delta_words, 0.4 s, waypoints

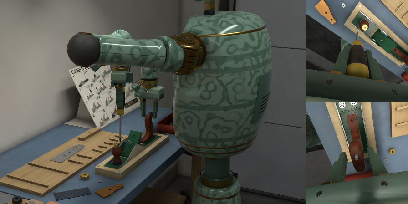R -16 601 1755, -1 100 -1, -89 0 45, 40. L -112 471 1497, 0 100 1, 4 -1 100, 29. Base. Camera 1616, 0 30 95, 100 0 0

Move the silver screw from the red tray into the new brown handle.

R right 6 up 33 away 28 ccw 27 close 20 L right 0 tipaway 0 close 10 B500500500
